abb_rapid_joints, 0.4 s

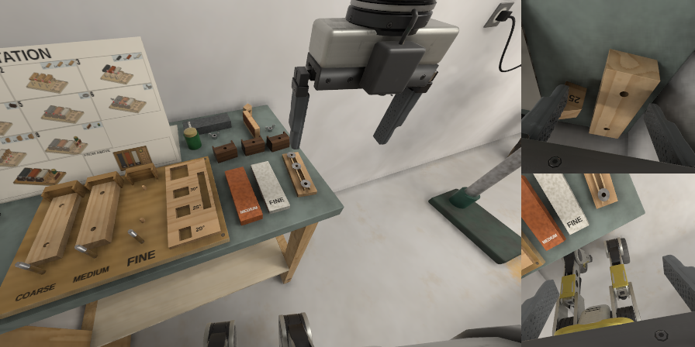R joints 115 42 -82 120 -61 101 -98, 316 -131 225, 0 0 -100, 0 -100 0, 110. L joints 106 80 -121 53 -70 53 -18, 452 693 45, 46 12 -88, -25 97 -1, 80. Torso joints 391. Base. Head -5 48. Camera 119 -7 382, 66 -6 -75, -9 -100 0
T_ROB_R: MoveAbsJ [115.5,41.9,-82.1,119.8,-60.7,101.2,-97.7], vmax, fine, tool0;
T_ROB_R: g_MoveTo 110.0;
T_ROB_L: MoveAbsJ [106.3,80.2,-120.7,52.5,-69.9,53.1,-18.2], vmax, fine, tool0;
T_ROB_L: g_MoveTo 80.4;
Set_torso [390.9];
Set_base [0.0,0.0,0.0];
Set_head [-5.0,48.3];

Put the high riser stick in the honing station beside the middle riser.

T_ROB_L: MoveAbsJ [102.1,79.3,-120.9,51.4,-66.3,49.7,-19.8], vmax, fine, tool0;
